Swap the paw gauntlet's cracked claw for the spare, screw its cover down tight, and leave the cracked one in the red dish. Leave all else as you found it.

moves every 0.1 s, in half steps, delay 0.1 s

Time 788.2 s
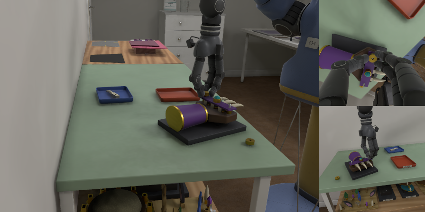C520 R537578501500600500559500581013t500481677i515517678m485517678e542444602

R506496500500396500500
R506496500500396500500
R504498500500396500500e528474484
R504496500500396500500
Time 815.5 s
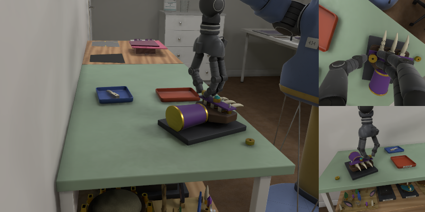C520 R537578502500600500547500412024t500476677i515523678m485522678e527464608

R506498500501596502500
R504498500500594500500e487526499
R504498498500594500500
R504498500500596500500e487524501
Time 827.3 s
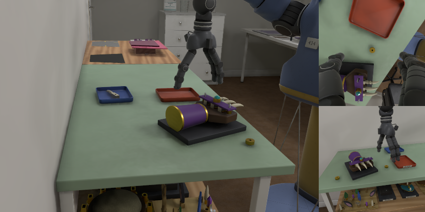C520 R535578527500600500586500552143t500415678i515580680m485580680e530456631

Rt500523505i500471503m500471503
Rt500513502i500477501m500477501
Rt500511500i500480499m500481499
Rt500510499i500486498m500486498
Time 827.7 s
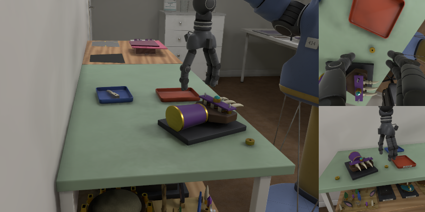C520 R535578527500600500586500552084t500441685i515548685m485547685e530456631

Rt500510498i500490497m500490497
Rt500512497i500492497m500492497
Rt500513496i500492496m500493496
Rt500514495i500493496m500493496
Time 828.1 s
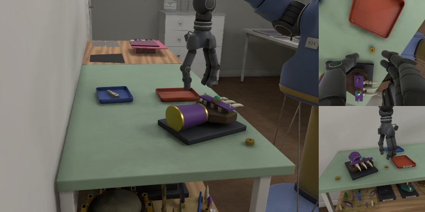C520 R535578528500600500586500552056t500455683i515534681m485534681e530456631

Rt500512494
R503492497t500496490i500510489m500509489
R504478494t500496486i500506482m500506482
R508466482t500497483i500505484m500505484
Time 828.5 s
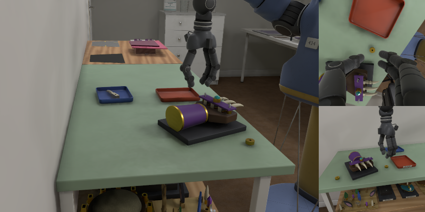C520 R535577527500600500586500552044t500465674i515532673m485531673e530455631

R516462455t500504488i500504496m500504496
R524470426t500505498i500501502m500501502e515482429
R531484406t500493506i500500498m500500498e514488408
R532494398t500495501i500496496m500497496e514500402
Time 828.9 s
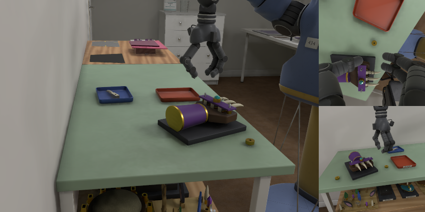C520 R538570516500600500586500552046t500467662i515536665m485536665e533451618

R531498397t500500495e513506400
R530500404t500509493i500497499m500497499e514508408
R527502418t500502496i500499500m500499500
R522510442t500503499i500496498m500495498
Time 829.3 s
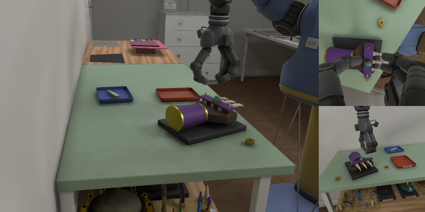C520 R544570495500600501586499552042t500467659i515532660m485532661e537452598

R514516466t500499500i500499500m500499500
R507516486i500501500m500501500
R503508497t500499500
hold
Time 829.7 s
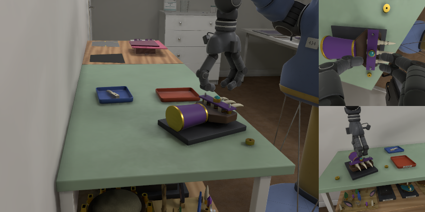C520 R546574488500600500586500552041t500467659i515531660m485531660e537454593

hold
hold
hold
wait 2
R502512504
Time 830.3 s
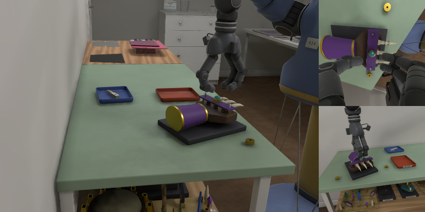C520 R546574488500600500586500552043t500466659i515532660m485532660e537455593

R501526508500502500500
R499536509
R500538504
R502530499
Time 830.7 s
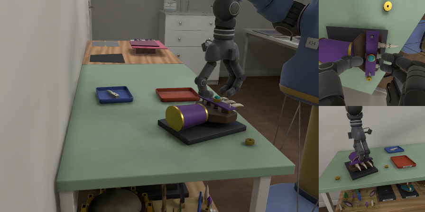C520 R546581490501600500586500551043t500466659i515532660m485532660e534459593

R504520498
hold
R503500501
hold
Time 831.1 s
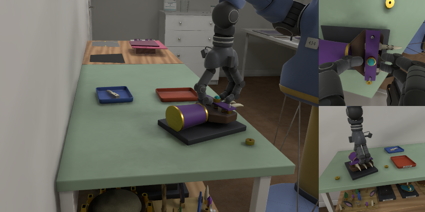C520 R546584490500600500586500551043t500466659i515532660m485532660e533461592

hold
Rt500506500i500496500m500496500
Ri500495500m500495500
Rt500506500i500495500m500495500
Ri500495500m500495500
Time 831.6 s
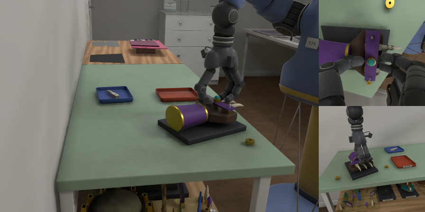C520 R546584490501600500586500551035t500471659i515528660m485529660e533461593

Rt500502500i500495500m500495500
Rt500502500i500495500m500495500
Rt500503500i500495500m500495500
Rt500498500i500495500m500495500
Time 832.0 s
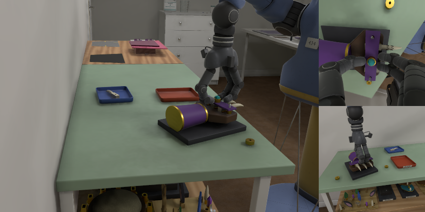C520 R546584490500600500586500551027t500474659i515523660m485523660e533461593

Rt500499500i500499500m500499500
Rt500502498i500499499m500499499
Rt500504498
Rt500505498i500498499m500498499
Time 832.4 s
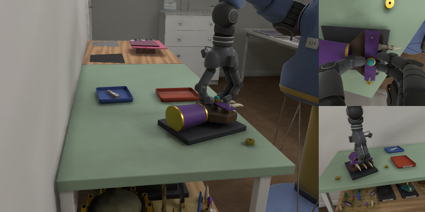C520 R546584490500600500586500551026t500473658i515521660m485522660e533461593

Rt500504499
hold
Rt500504499i500497499m500497499
Rt500505498i500496499m500496499
R502490499e506492498
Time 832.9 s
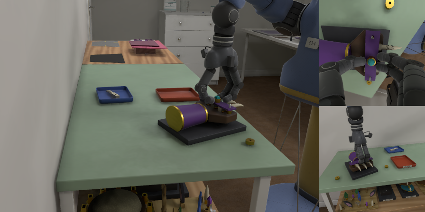C520 R546584490501600500586500551025t500474659i515522660m485522660e533461593

R502480499e508488499
R504474498t500506497i500495498m500495498
R503474501
R490468508
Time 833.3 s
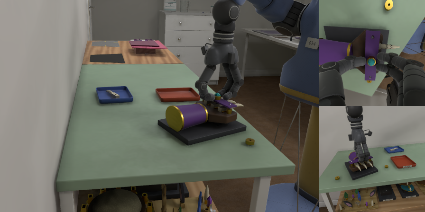C520 R546580490500600500586500551025t500474659i515522660m485522660e535458593

R474464517
R449472529
R429486542
R419496550e487502548
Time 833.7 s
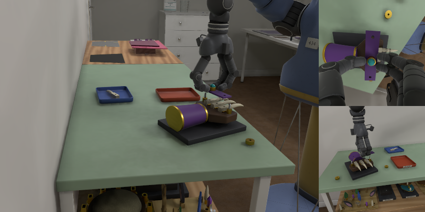C520 R537575494500600500586500551025t500474659i515522660m485522660e533456602

R418498553
R416496553
R415496552
R415500552
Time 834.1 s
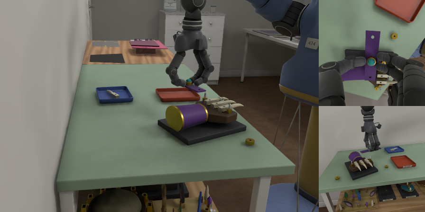C520 R519575506501600500586499551025t500474659i515522660m485522660e531457613

R419508550e489510532
R433536542
R452562530
R474584517
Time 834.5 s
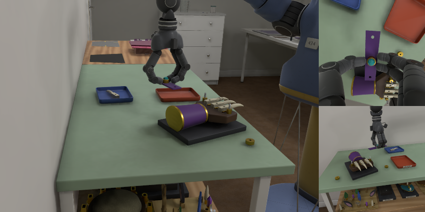C520 R503580516501600500586499551025t500474659i515522660m485522660e527461618

R491590506
R502576499e471558492
R504556498e471560499
R504536500e479546502
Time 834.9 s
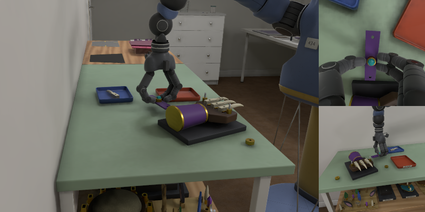C520 R500598517501600500586499551025t500474659i515522660m485522660e521473618

R503522501e488528498
Re495514498
R504500498
hold
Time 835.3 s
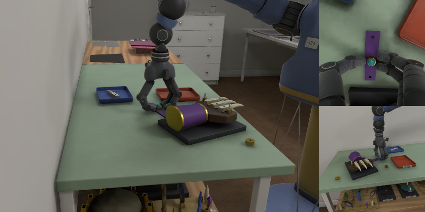C520 R500602517500600500586500551025t500474659i515522660m485522660e520476618

hold
Rt500505498i500496498m500496498
Rt500502500i500499500m500499500
Rt500499500i500501500m500501500
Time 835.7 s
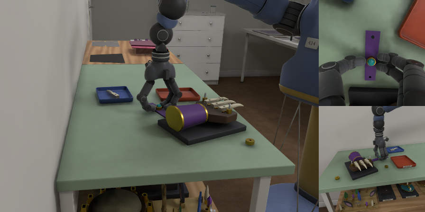C520 R500602517500600500586500551025t500474659i515521660m485521660e520476618

Rt500498500i500503500m500503500
Rt500496500i500504500m500504500
Rt500494500i500507500m500507500
Rt500496500i500506500m500506500
Rt500498500
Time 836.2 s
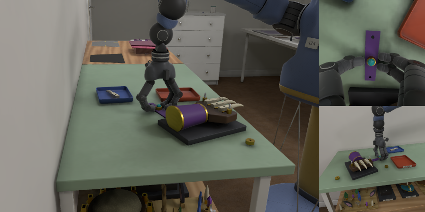C520 R500602517500600500586500551035t500469659i515526660m485526660e520476618

hold
Rt500501500
hold
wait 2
R503484501
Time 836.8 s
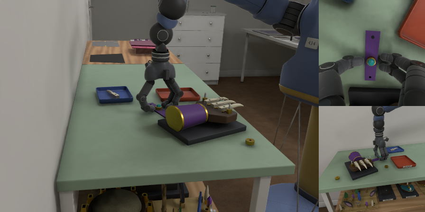C520 R500602517500600500586500551038t500469659i515529660m485529660e520476618

R503468501
R504446498
R504430498
R502414499e520456503
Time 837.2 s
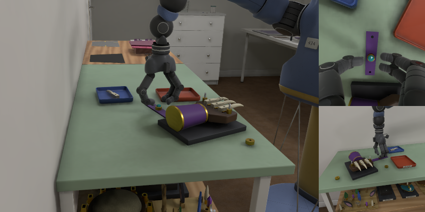C520 R500593517500600500586500551038t500469659i515529660m485529660e522471620

R502406499
R503410497
R502424499
R502446499
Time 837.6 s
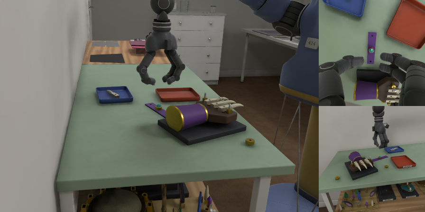C520 R500575517500600499586500551038t500469659i515529660m485530660e527462621

R502464499
R504482498
hold
hold
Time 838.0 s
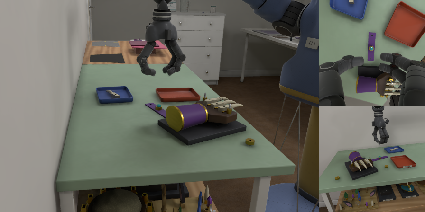C520 R500570517500600500586500551038t500469659i515529660m485530660e528459621

hold
Rt500493507i500507507m500507507
Rt500477516i500526517m500526517
Rt500457520i500547519m500547519
Rt500448511i500552510m500552510
Rt500462503i500536502m500536502
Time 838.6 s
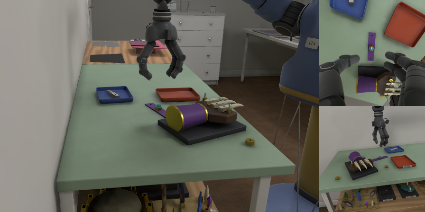C520 R500570517500600500586500551103t500439678i515564679m485564679e528459621

Rt500479497i500518498m500518498
hold
hold
Rt500504500i500498499m500498499
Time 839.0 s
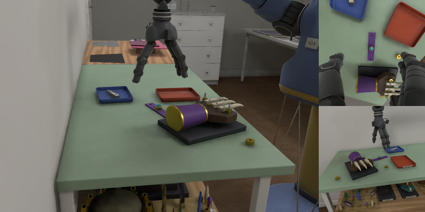C520 R500570517500600500586500551152t500409677i515591678m485591678e528459621

Rt500506501i500490502m500490502
Rt500526508i500472508m500472508
Rt500527507i500472506m500472506
Rt500524506i500471505m500471505
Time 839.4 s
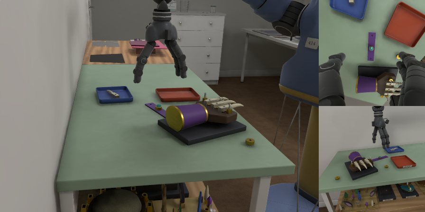C520 R500570517500600500586500551130t500423681i515575682m485575683e528459621

Rt500513501i500479501m500479501
Rt500509500i500483500m500483500
Rt500508499i500487498m500487498
Rt500510498i500490497m500490497
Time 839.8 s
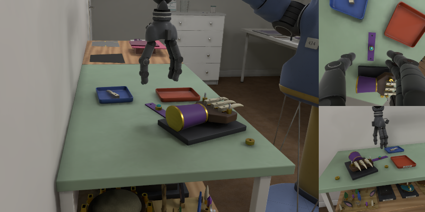C520 R500570517500600500586500551083t500443684i515548685m485548685e528459621

Rt500513497i500491497m500491497
Rt500514496i500491497m500491497
Rt500514495i500491496m500491496
R504496498t500513495i500492496m500492496
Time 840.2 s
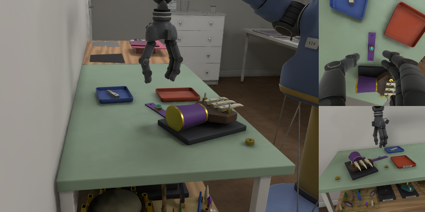C520 R500570517500600500586500551056t500458681i515536681m485536681e528459621

R517496493t500506497i500497498m500497498
R533498485
R556498473502500499500i500502500e505496474
R577498462m500501500e508492467
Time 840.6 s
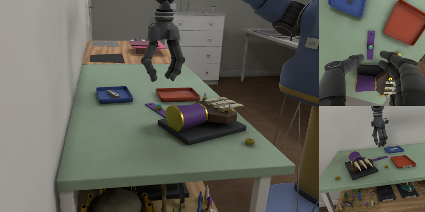C520 R505570515500600500586500551042t500467677i515531678m485531678e529459619

R592496454
R600496453501500497500
R600498453
R595500453
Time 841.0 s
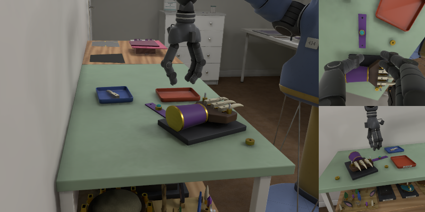C520 R524570506501600501586498551043t500466677i515532678m485532678e531457610

R585504459501500497500e508502456
R569508468
R544514480
R520518492
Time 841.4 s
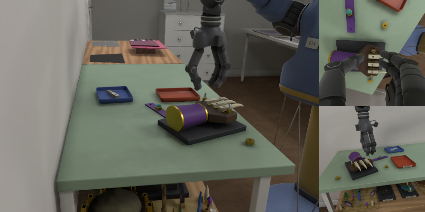C520 R540572498502600502586497551043t500466677i515532678m485532678e532458602

R506512498
hold
hold
hold
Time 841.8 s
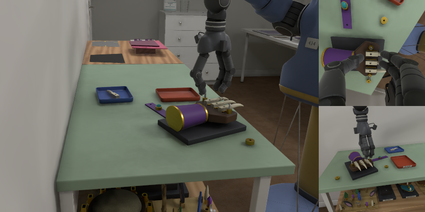C520 R541574497502600501586497551043t500466677i515532678m485532678e532459601

hold
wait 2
R502510499
R504524498
R504532498
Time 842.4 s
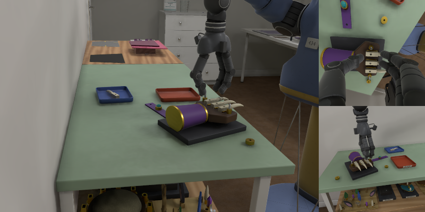C520 R541577497503600502586497551043t500466677i515532678m485532678e531460601

R504532498
R502526499
R504516500
R504506500
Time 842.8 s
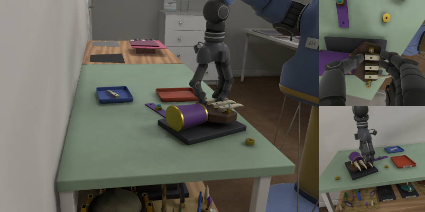C520 R541583497503600502586497551043t500466677i515532678m485532678e529464600

hold
hold
hold
R502498499t500506500i500495500m500494500
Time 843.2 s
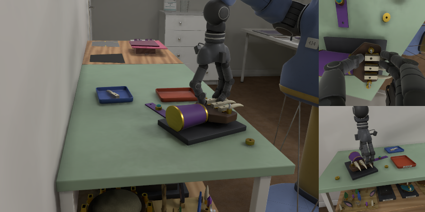C520 R541583497502600501586498551044t500466677i515532678m485532678e529464600

hold
Ri500495500
Rt500501500i500495500m500499500
Rt500504499i500498499m500497499
Rt500507498i500496499m500495499
